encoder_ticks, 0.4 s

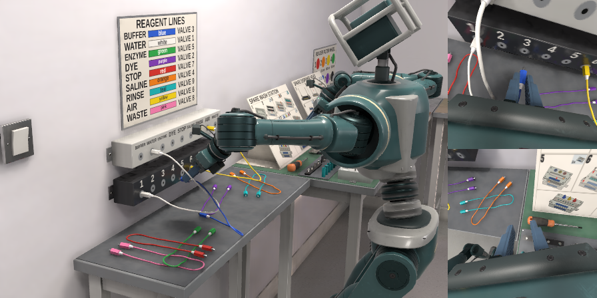R joints 79 109 -75 130 94 -56 2, 368 -396 1038, 54 20 -82, 34 -94 0, 30. L joints 102 54 -112 124 41 -65 86, 518 209 990, 71 1 -70, 2 -100 0, 12. Torso joints 405. Base. Camera -285 1601 1516, 43 -86 -26, -90 -45 1
2943,3292,1194,3529,3123,1416,2071,30,3204,2663,769,3455,2518,1307,3030,12,405,0,0,2048

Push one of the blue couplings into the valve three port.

2942,3292,1191,3530,3121,1420,2071,31,3163,2629,751,3382,2465,1358,3047,0,407,0,0,2048
